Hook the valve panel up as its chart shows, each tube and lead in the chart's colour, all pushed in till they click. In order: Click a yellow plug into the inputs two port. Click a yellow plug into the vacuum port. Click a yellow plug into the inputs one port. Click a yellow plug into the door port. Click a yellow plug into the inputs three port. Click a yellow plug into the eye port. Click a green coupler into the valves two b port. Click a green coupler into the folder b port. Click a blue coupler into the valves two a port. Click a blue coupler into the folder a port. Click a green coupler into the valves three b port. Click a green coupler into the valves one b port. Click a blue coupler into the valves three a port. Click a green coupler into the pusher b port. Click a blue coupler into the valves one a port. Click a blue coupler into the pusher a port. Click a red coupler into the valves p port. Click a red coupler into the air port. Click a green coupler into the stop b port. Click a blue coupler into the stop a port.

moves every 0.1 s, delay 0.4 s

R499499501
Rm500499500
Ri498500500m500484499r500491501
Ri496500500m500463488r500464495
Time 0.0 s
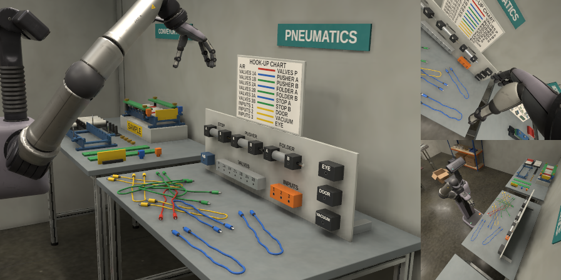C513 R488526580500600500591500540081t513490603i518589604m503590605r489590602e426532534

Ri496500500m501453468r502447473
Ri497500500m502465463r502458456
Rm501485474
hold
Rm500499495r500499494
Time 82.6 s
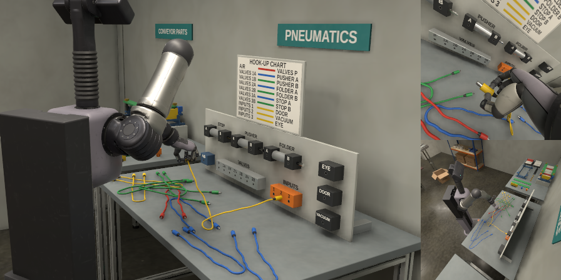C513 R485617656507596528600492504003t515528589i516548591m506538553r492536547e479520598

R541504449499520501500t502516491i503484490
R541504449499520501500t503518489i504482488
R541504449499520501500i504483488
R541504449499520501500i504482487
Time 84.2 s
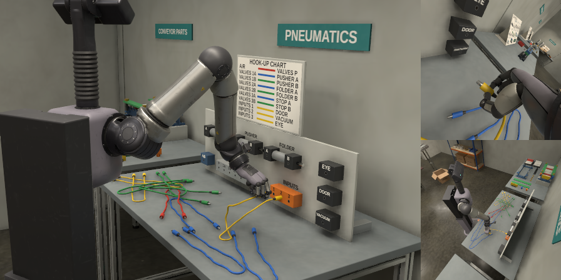C513 R543632594518597514566499425003t516528589i515548591m506538553r492536547e507529568

R538526498501510500500
R535518507501508500500
R527510511
R519504510
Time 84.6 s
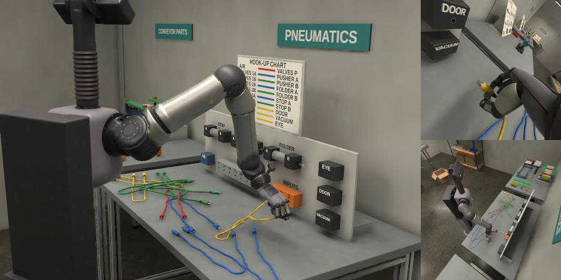C513 R558645587519598511554499416003t516528589i515548591m506538553r492536547e515542570

R510501506500501500500
hold
Rt501518489i505481486
Rt500514492i503485490m500501499
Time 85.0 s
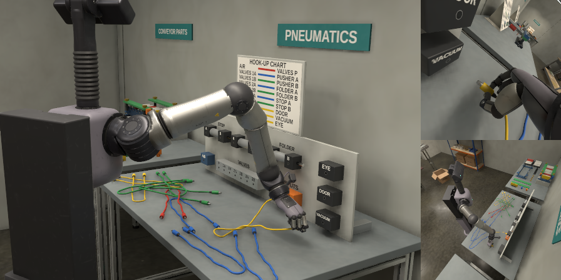C513 R570652589520598510546500411003t516528589i515548591m506538553r492536547e518551572

Rt499510495i502489493m500501498r500501499
Rt499507497i502491495
Rm500499500
R499498501
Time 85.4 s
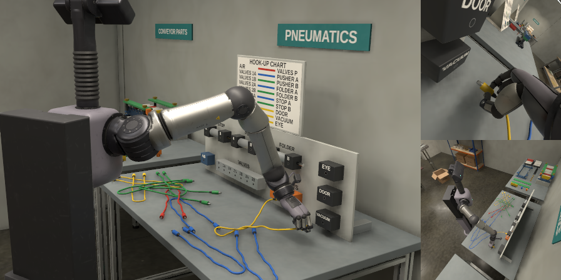C513 R572652590519598510545500411003t516528589i515548591m506538553r492536547e519552573

hold
hold
hold
Rt501509496r500499501
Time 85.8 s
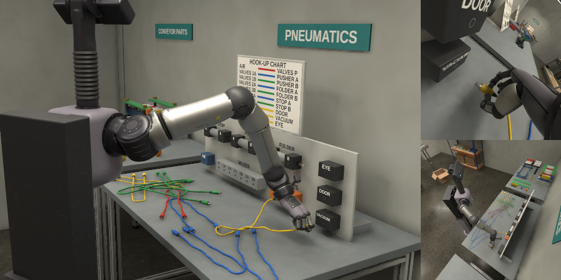C513 R572652590520598510545500411004t514527590i517548591m506538552r492537546e518552573

R501499501
R503499502501500499500
R504499502
R504499502501501498500
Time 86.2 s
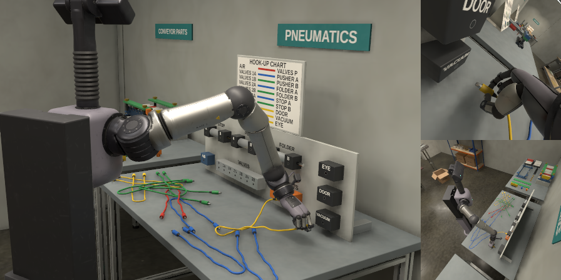C513 R572652590520598510546500411004t514527589i517548591m506537552r492537546e518551573

R505498503
R505498503
R505498503501500499500
R504499502501500498500
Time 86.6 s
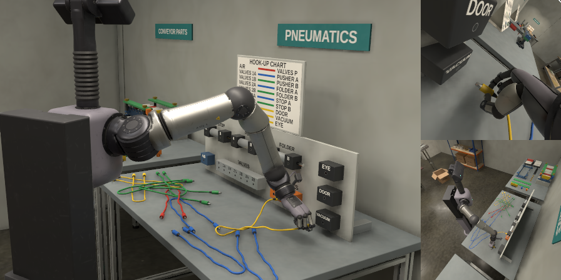C513 R573652591521597511545500411004t514527589i517548591m506537552r492536547e519552573

R505499502
R505499503501501498500
R505499503
R504499503
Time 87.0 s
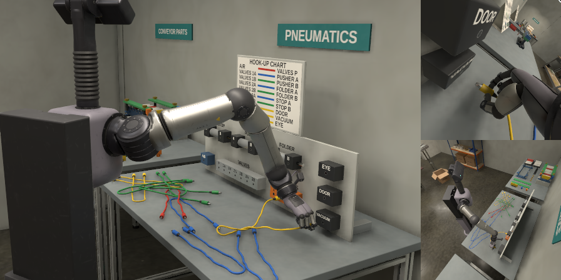C513 R575652592522597511545500411004t514527589i517548591m506537552r492536547e519553574

R505499503500500499500
R505499502501501498500t502509496
R505499503
R505498503
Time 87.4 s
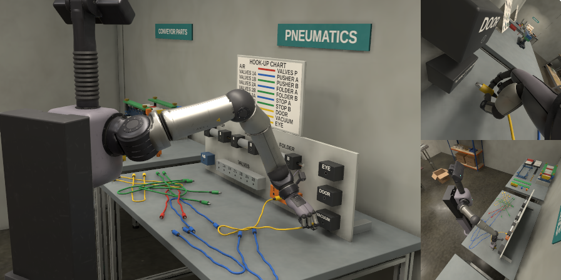C513 R577652593524596512544500410004t514527589i517548591m506537552r492536547e519554575

R505498503
R504499503
R504499503
R504499503
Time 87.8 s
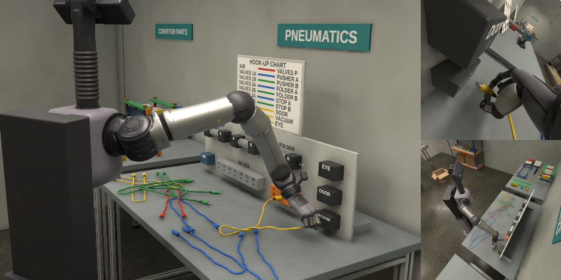C513 R579652594525596512543500410004t515527589i517548591m506537552r492536547e519555576

R505499503
R505499503
R504499503
R504499503
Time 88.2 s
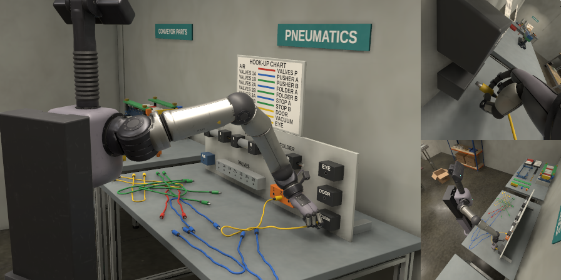C513 R581652595525596512543500410004t515527589i517548591m506537552r492536547e519556576

R504499503t502510496i501490494
R505499503t503513494i502487492
R500500501t504515492i502485490
R499499501t504517491i502484489
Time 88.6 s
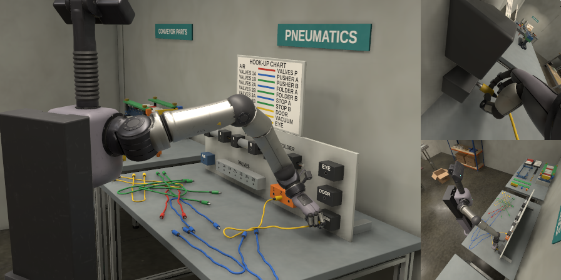C513 R583652595525596512543500410004t514527589i517548591m506537552r492536547e519558577

hold
Rt504519490i504482489
hold
hold
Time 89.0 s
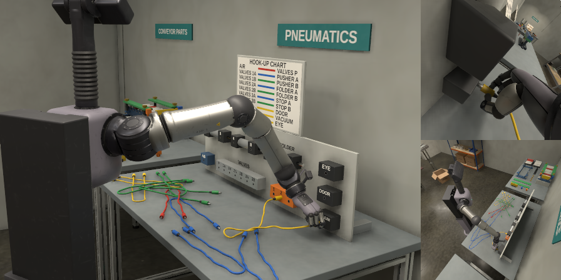C513 R583652595525596513543500410003t515527589i515548591m506537552r492536547e519558577

Rt504520489i504482488
Rt504522486i505480485
Rt504523485i505479484
hold
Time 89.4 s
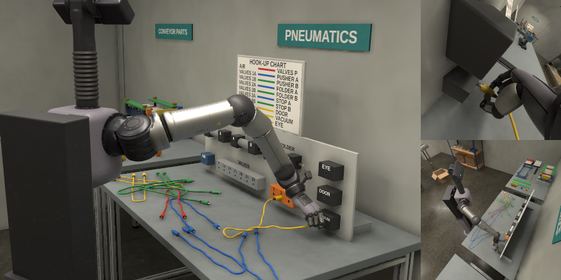C513 R583652595525596513543500410003t515527590i515548591m506537552r492536547e519558577

hold
hold
hold
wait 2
R496499498
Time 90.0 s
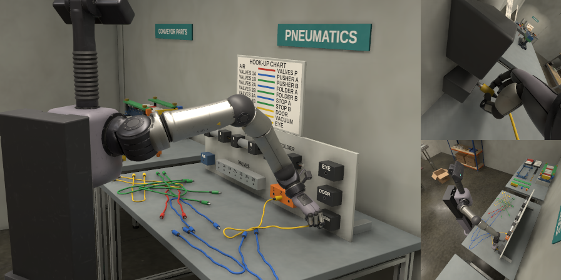C513 R583652595525596513543500410003t515527589i515548591m506537552r492536547e519558577

R491499495
R486499492
R483499491t502519489i504482487m500501500
Rt501515493i503485491m500501499r500501499
R494499497t501510496i502489494
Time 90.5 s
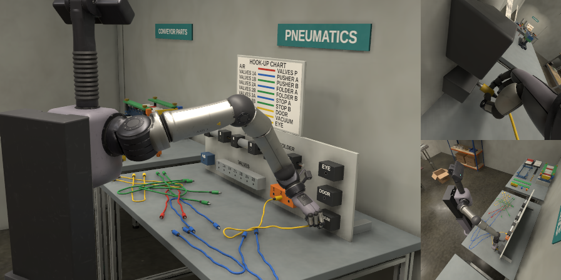C513 R582652595525596513543500410003t516528589i515548592m506537552r492536547e519557576

R502499501
R505499503t501511495m500500501
hold
hold
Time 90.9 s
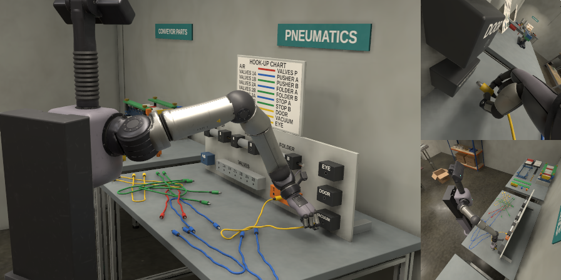C513 R578652593526596513543500410004t516527590i516548592m506538551r492537546e519554575

hold
R499499500
hold
hold
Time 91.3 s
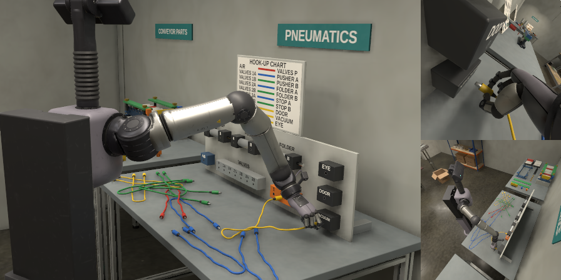C513 R579652593525596513543500410004t516526590i518548592m506538552r492537546e519555575

R501500501499501499500
R502501501i500488492r500499501
R504501502
R504500502
R504499502i502490494
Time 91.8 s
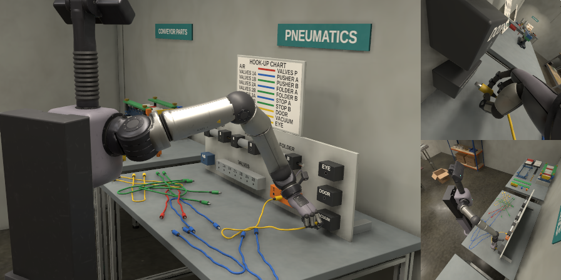C513 R579652593525596513543500410004t516526590i518548592m506538552r492537546e519555575

R504499503
R504498503
R504499503
R504499502
